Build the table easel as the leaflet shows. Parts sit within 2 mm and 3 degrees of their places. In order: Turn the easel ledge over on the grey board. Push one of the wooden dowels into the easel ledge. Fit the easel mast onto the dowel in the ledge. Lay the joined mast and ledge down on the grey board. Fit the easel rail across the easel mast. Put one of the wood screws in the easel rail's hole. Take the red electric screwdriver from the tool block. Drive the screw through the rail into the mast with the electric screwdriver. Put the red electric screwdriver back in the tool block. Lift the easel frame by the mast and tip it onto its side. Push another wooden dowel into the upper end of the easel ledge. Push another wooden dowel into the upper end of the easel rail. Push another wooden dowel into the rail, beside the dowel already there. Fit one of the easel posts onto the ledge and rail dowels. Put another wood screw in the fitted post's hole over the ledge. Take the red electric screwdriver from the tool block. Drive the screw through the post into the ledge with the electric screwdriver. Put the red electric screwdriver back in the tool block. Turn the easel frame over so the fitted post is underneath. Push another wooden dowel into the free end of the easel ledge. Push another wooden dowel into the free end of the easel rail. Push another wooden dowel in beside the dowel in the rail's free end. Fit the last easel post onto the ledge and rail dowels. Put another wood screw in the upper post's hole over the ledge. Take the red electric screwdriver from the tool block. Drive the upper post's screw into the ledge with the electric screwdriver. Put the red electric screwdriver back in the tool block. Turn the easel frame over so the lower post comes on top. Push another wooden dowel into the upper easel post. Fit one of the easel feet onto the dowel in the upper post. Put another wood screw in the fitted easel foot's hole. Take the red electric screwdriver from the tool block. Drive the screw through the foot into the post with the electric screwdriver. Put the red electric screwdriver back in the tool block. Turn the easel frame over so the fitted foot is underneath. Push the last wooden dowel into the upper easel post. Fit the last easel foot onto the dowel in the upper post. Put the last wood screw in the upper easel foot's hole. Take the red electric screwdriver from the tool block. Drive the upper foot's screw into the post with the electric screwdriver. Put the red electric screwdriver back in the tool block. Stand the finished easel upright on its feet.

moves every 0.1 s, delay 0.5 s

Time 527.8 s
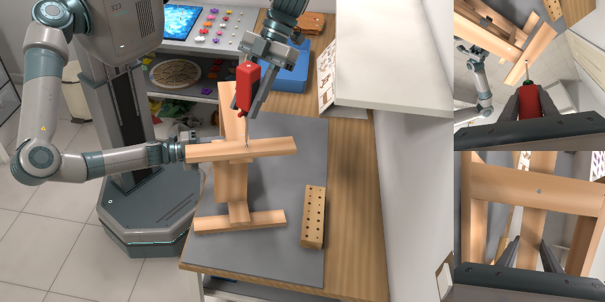C546 R505716462599500512499400506050e375678410 L506645417463581454575497434042e533613531

L499513500
L499515499
L499516499
L499518500
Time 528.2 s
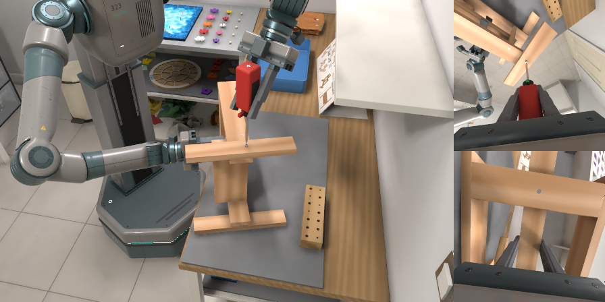C546 R505716462599500512499400505050e375678410 L506646418463581454575496434042e533613531

L499519499501501500500
hold
L498520499
hold
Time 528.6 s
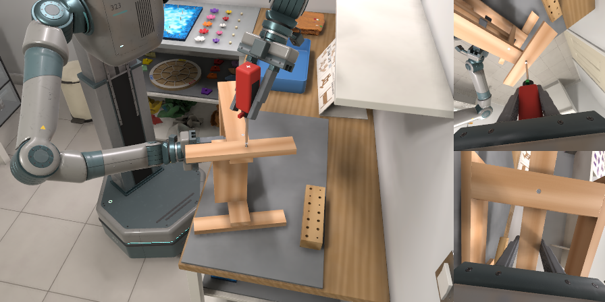C546 R505716462599500512499400505050e375678410 L506646418463580453575495434042e533614531

hold
hold
hold
hold
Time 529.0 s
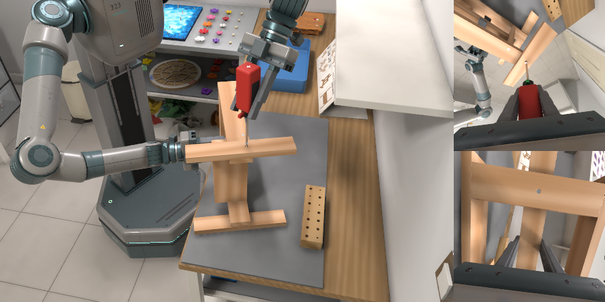C546 R505716462599500512499400505050e375678410 L506646418463580452575495434042e534614532

hold
hold
L498518499
L498519499
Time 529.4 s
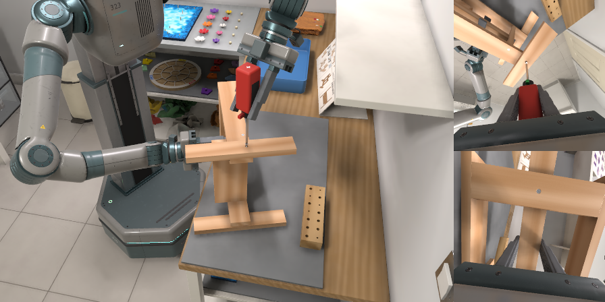C546 R505716462599500512499400505050e375678410 L506647418463580452575495434042e534614532

L498519499
L498519499
L498520499
hold
